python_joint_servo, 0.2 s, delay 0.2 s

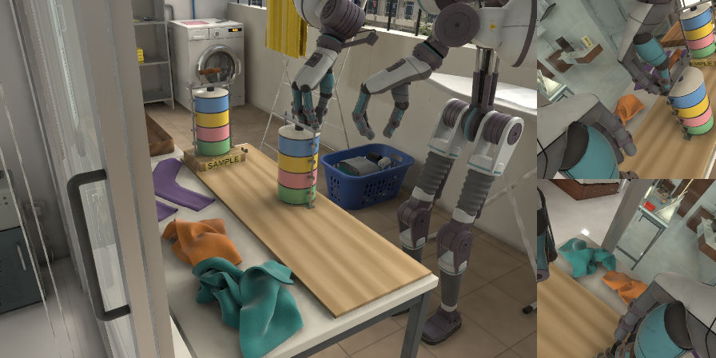R joints 100 22 -101 94 61 -69 75, 723 71 267, -12 -1 -99, 99 9 -12, 1, tips 21 47 153, 34 68 155, 10 67 155. L joints 84 62 -80 110 70 -54 21, 672 243 286, 0 0 -100, -86 50 0, 20, tips 21 -38 153, 33 -78 154, 9 -78 154. Torso joints 562. Base. Camera 1352 904 621, -46 -77 -45, -86 51 1
right.servo_j([1.752, 0.386, -1.768, 1.643, 1.073, -1.205, 1.307])
right.gripper.move(0.001)
right.move_thumb(0.021, 0.047, 0.153)
right.move_index(0.034, 0.068, 0.155)
right.move_middle(0.010, 0.067, 0.155)
left.servo_j([1.462, 1.090, -1.393, 1.922, 1.224, -0.948, 0.367])
left.gripper.move(0.020)
left.move_thumb(0.021, -0.038, 0.153)
left.move_index(0.033, -0.078, 0.154)
left.move_middle(0.009, -0.078, 0.154)
torso.move(0.562)
base.move(0.000, 0.000, 0.000)

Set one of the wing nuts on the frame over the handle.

right.servo_j([1.773, 0.392, -1.748, 1.652, 1.097, -1.228, 1.294])
right.gripper.move(0.015)
right.move_thumb(0.021, 0.038, 0.153)
right.move_index(0.034, 0.076, 0.155)
right.move_middle(0.010, 0.077, 0.154)
left.servo_j([1.461, 1.090, -1.393, 1.924, 1.224, -0.948, 0.368])
